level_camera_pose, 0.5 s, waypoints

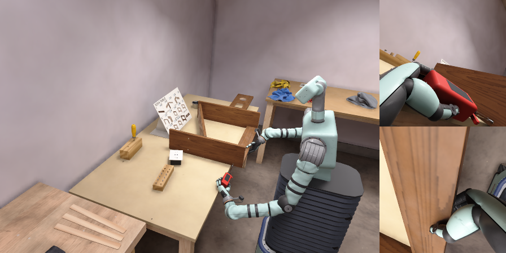R 460 1053 1642, -89 1 -46, 1 100 0, 12, tips 14 27 104, 18 51 105, 6 52 105. L 255 1043 1258, 30 -3 95, 87 42 -26, 37, tips 12 -15 104, 17 -64 105, 3 -64 105. Base. Camera 1787, 2 47 88, 100 -4 0
R615763660411501454501600500012t500500500i500500500m500500500 L564761564530497595587542474037t500500500i500500500m500500500 B500500500

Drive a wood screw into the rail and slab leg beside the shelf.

R615763660411501454501600500000t506540474i498472485m498482491 L565760567530497595587542474022t503471491i500510499m501513496
